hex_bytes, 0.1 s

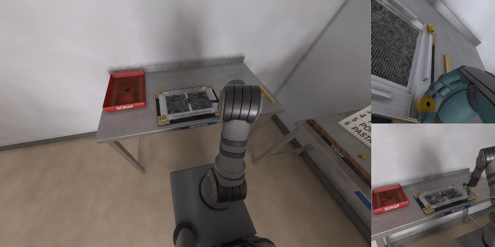R 221 591 554, -1 100 -1, 25 1 97, 19, tips 10 23 104, 19 55 105, 5 54 105. Base. Head -12 54. Camera 630, 0 81 58, 100 0 0

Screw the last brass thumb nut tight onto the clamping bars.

8008008007F38039CCF17800800800800800800800800800800800800800800
